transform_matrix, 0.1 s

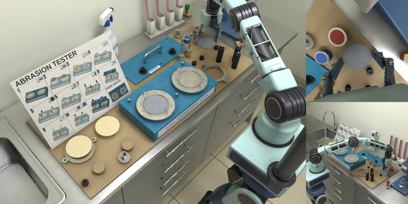R 605 -365 26, -1 1 -100, -51 -86 0, 104. Base. Camera -84 734 1002, 45 -46 -76, -70 -71 1
matrix: 0.863 -0.506 -0.010 0.605 -0.506 -0.863 0.006 -0.365 -0.011 0.000 -1.000 0.026; gripper: 0.104
base: 0.000 0.000 0.000

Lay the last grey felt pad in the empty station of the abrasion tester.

matrix: 0.863 -0.506 -0.005 0.605 -0.506 -0.863 0.004 -0.365 -0.006 -0.001 -1.000 0.026; gripper: 0.097
